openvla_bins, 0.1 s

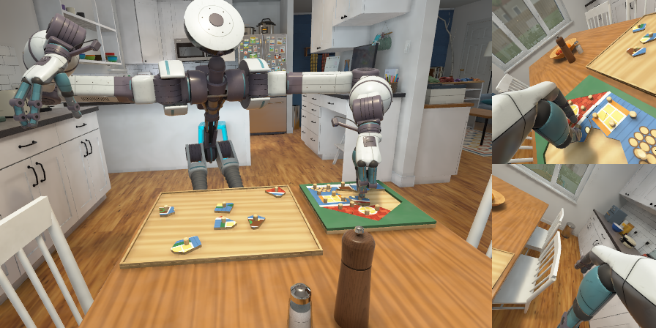R -525 -130 778, 4 95 31, -29 31 -91, 119, tips 21 -14 152, 30 130 154, 6 130 155. L 350 77 854, 4 95 32, 18 -32 93, 4, tips 21 -41 153, 24 -75 155, 9 -54 93. Base. Camera 407, -4 -95 -31

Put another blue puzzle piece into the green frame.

128 128 128 128 128 128 255 128 128 128 128 128 128 128 128 128 128 130 129 128 128 128 1 128 126 128 128 130 128 128 128 128 128 128 128
